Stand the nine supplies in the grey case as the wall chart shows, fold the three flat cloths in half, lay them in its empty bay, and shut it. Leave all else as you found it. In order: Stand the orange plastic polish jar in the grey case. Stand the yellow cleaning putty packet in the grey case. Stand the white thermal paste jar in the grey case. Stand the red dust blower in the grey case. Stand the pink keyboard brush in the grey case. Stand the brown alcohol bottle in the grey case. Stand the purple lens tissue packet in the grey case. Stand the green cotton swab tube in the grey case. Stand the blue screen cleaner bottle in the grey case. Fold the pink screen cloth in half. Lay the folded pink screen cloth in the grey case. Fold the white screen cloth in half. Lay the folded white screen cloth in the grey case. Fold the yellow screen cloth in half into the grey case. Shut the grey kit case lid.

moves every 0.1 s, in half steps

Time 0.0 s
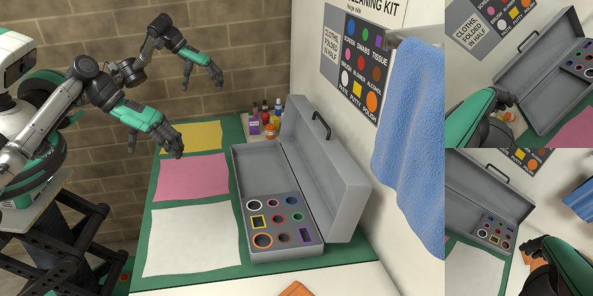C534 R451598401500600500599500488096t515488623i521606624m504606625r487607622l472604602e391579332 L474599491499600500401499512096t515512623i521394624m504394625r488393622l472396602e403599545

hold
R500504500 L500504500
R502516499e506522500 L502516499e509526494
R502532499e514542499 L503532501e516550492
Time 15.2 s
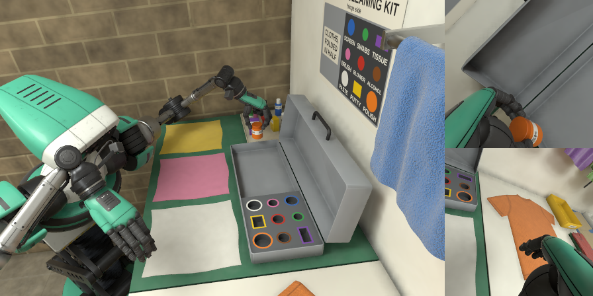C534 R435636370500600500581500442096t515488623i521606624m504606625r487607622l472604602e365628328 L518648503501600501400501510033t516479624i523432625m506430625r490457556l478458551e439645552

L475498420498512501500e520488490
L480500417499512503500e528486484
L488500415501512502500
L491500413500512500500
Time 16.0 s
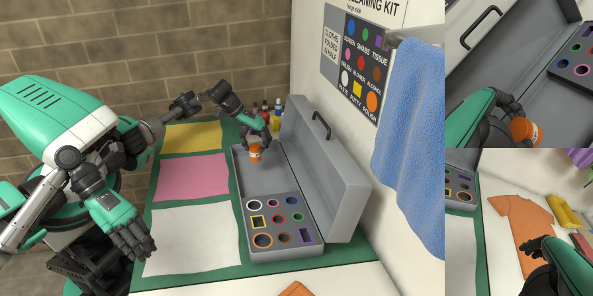C534 R435636370500600499581500442096t515488623i521606624m504606625r487607622l472604602e365628328 L513649467500600501403499525033t516479624i523432625m506430625r490457556l478458551e453637543

L493500412497512499500
L493500412498512501500e537474457
L493502412500512500500e537472453
L493500412500510500500e533472453
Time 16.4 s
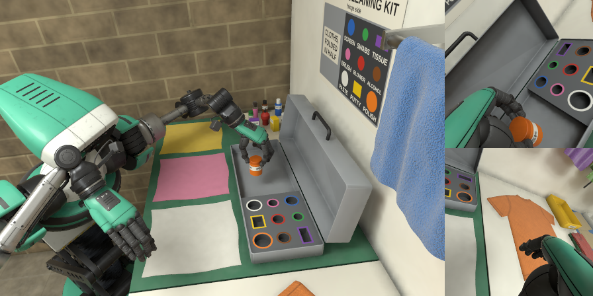C534 R435636370500600499581500442096t515488623i521606624m504606625r487607622l472604602e365628328 L512649449500600501406500533033t516479624i523432625m506430625r490457556l478458551e461632534

L494504414500510500500
L494502414500510500500t499489498i500505499m500507498
L494502414497512499500
L493500412497512499500
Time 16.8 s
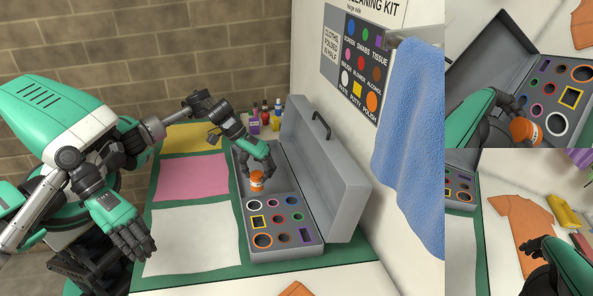C534 R435636369500600500581500442096t515488623i521606624m504606625r487607622l472604602e365628328 L511650431500600500408500540033t515479624i524432625m506430625r490457556l478458551e468627522

L493502412500512500500
L493504412500510500500e524482435
L496506413499510498500e520482436
L497508415497508499500e517484433
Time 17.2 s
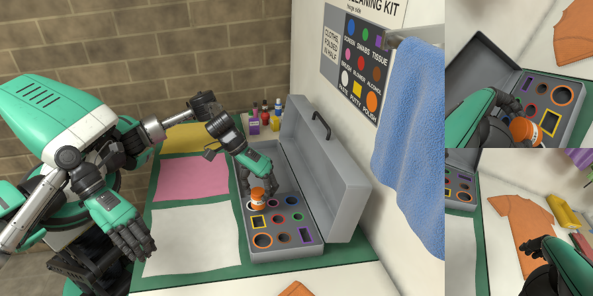C534 R435636370500600499581500442096t515488623i521606624m504606625r487607622l472604602e365628328 L510651413500600501412499547033t515479624i524432625m506430625r490457556l478458551e473624508

L497512415497506499500e514488428
L498514415499504498500
L499514421499504498500
L499514432500504500500
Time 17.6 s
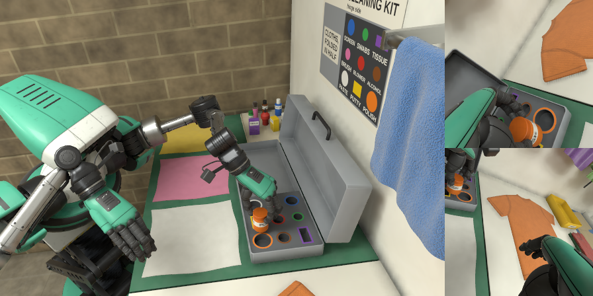C534 R435636369500600500581500442096t515488623i521606624m504606625r487607622l472604602e365628328 L510654396500600501413499550033t515479624i524432625m506430625r490457556l478458551e476622493

L498510445498504501500
L498508458
L499504475
L500500489499500498500t501488498
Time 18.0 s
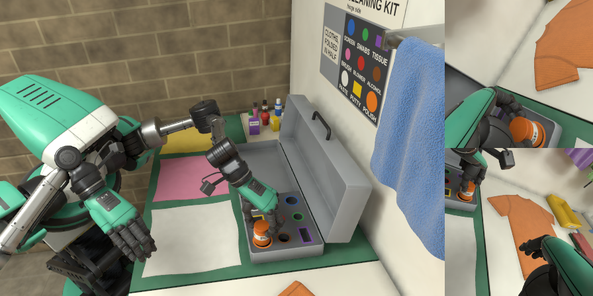C534 R435636369500600500581500442096t515488623i521606624m504606625r487607622l472604602e365628328 L509656388500600500414499551033t515479624i524432625m506430625r490457556l478458551e476622484

hold
hold
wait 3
L501500504
L503504507
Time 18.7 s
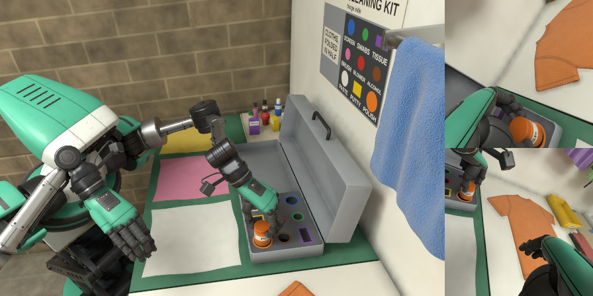C534 R435636369500600500581500442096t515488623i521606624m504606625r487607622l472604602e365628328 L510656388500600500414500551033t515479624i524432625m506430625r490457556l478458551e476623484

L502508506
L501508502
L500508500
L500510500
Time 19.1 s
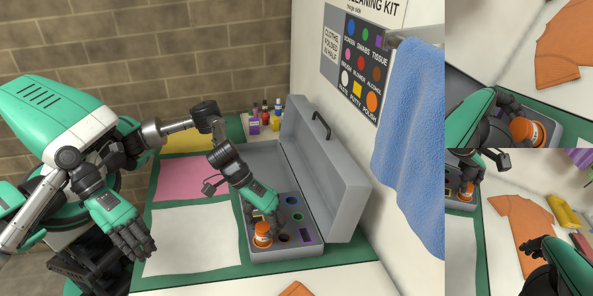C534 R435636369500600500581500442096t515488623i521606624m504606625r487607622l472604602e365628328 L510658389500600500414500551033t515479624i524432625m506430625r490457556l478458551e476623485

L498510501
L498508501
L500508500500502500500
L501510502
